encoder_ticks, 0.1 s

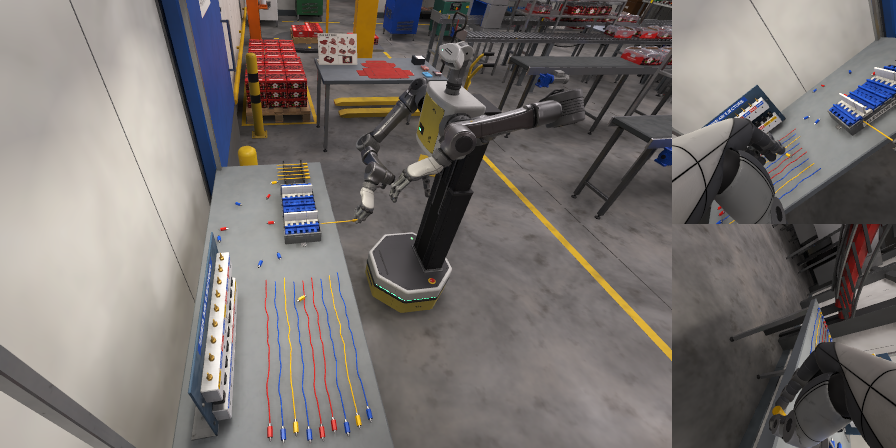R joints 48 -1 -74 93 15 -62 0, 499 277 60, 49 0 -87, 1 100 1, 0, tips 17 39 134, 18 62 135, 7 47 76, -11 38 69. L joints 48 140 -54 132 113 -36 16, 405 540 403, 0 0 -100, -100 0 0, 104, tips 9 10 133, 25 -112 135, 6 -113 135, -11 -113 131. Torso joints 817. Base. Camera 834 1368 1066, -16 -72 -68, -99 16 5
2592,2038,1203,3104,2222,1338,2053,0,17,39,134,18,62,135,7,47,76,-11,38,69,2599,3641,1438,3553,3338,1641,2226,104,9,10,133,25,-112,135,6,-113,135,-11,-113,131,817,0,0,2048

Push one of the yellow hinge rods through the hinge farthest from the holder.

2608,2044,1197,3097,2233,1350,2062,0,20,53,129,20,47,129,7,47,76,-11,38,69,2600,3642,1437,3552,3339,1641,2226,104,9,10,133,25,-112,135,6,-113,135,-11,-113,131,817,0,0,2048
